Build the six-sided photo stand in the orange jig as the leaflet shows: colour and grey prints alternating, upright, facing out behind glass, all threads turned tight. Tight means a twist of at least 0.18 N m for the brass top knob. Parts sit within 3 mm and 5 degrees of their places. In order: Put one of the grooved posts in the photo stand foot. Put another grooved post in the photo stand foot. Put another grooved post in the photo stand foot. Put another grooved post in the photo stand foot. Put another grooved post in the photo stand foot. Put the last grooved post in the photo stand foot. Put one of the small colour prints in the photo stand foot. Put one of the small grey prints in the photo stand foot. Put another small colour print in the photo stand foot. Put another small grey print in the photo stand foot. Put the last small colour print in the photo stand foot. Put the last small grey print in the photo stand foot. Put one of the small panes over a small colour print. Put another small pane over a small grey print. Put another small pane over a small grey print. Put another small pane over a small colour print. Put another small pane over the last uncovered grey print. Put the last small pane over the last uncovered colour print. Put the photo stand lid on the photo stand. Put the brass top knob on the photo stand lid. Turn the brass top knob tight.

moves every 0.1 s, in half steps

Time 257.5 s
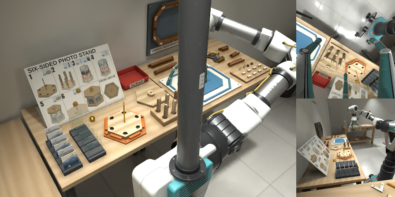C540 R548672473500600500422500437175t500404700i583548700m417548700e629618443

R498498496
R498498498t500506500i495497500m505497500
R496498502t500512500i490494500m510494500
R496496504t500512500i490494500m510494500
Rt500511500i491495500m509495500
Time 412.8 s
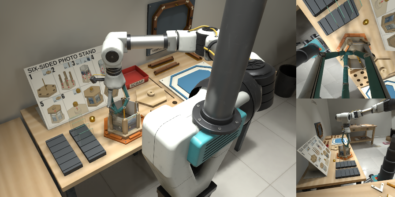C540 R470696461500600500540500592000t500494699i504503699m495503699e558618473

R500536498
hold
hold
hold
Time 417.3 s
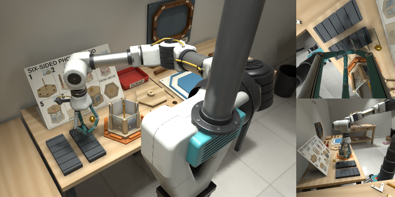C540 R440709443502600498540501592006t500491700i509505700m491505699e525625462

Rt500506500i495498500m504497500
Rt500501500i499500500m504498500
Rm504498500
R500500498t500504498i495497498m503498498
Rt500511496i487492495m510495495
Rt500517493i480488491m518490491
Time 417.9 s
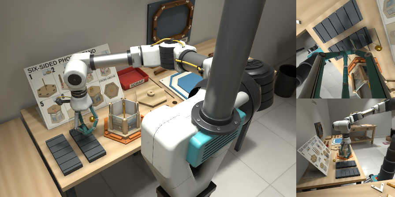C540 R440709443502600498540502592000t500495699i507504700m495503699e525625462

Rt500518493i478487490m520489491
R500494496m519489490
R500468498502504500500
R498436498502514500500t500516494
R498392500502536500500m519489491
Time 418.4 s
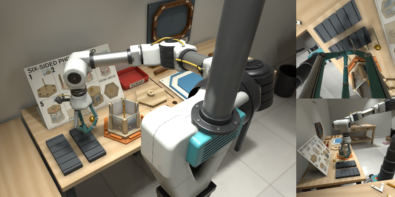C540 R440706443502600498542501591000t500496699i506504700m496503699e525624463

R502362502502562498500
R515344511504584496500t500516493
R535344524504600494500
R566366543504608494500
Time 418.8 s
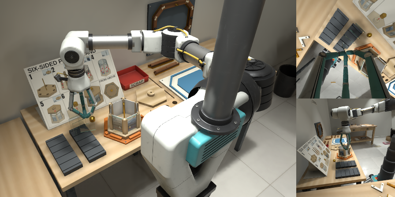C540 R441684445502600499573499568000t500496699i506504700m496503699e527614466

R597394562502614492500
R620428579502618492500
R634454586500620492500
R640470590500620492500
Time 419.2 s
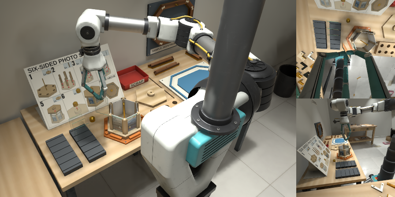C540 R458670456504600497599496511000t500496699i506504700m496503699e542609472

R644480590498618492500
R644486592498614492500
R640496588496608492500
R620518577498594492500
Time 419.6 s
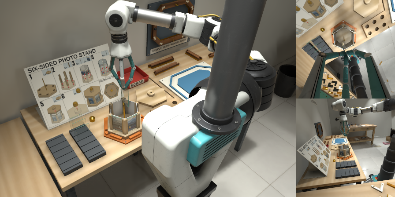C540 R481668471505600493587492451000t500496699i506504700m496503699e565608474

R593542558498578494500
R556558533498556496500
R527558515498536498500
R508542504500520498500
